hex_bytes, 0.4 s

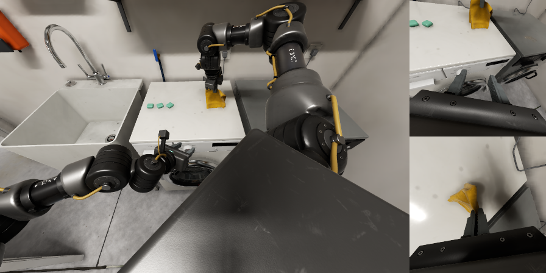R 58 440 672, 16 91 37, 36 -41 84, 3. L -76 452 295, 34 58 74, 91 0 -41, 50. Camera 556, 0 79 61, 100 0 0

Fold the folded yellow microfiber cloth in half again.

7FC8EE77E84F8007FEFB68008008008008008008C0
